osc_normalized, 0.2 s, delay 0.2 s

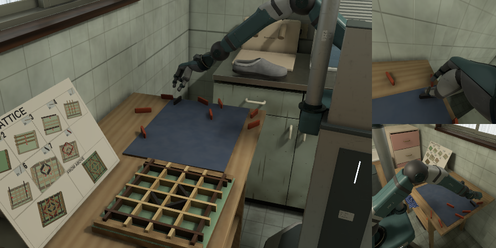R 53 719 83, -38 33 -86, 55 83 7, 11, tips 15 29 125, 15 65 126, 6 43 74. Base. Camera -1297 101 662, 82 35 -45, 40 -92 1

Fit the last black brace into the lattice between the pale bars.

[0.011, -0.004, -0.040, 0.000, 0.000, 0.000, 0.79, 0.000, 0.000, 0.000, 0.000, 0.000, 0.000, 0.000, 0.000, 0.000, 0.000, 0.000, 0.000]
